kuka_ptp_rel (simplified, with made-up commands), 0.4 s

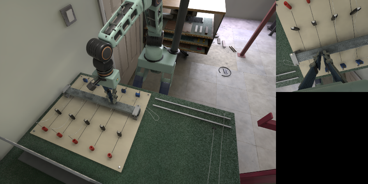R joints -8 26 -21 86 10 69 165, 551 -68 94, 2 0 -100, 1 -100 0, 11. Torso joints 235. Base. Camera 873 201 644, -58 -23 -78, -35 94 -2

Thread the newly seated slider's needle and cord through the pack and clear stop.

PTP_REL {A1 0.86, A2 4.74, A3 0.52, A4 -3.54, A5 1.82, A6 -2.42, A7 -0.46}
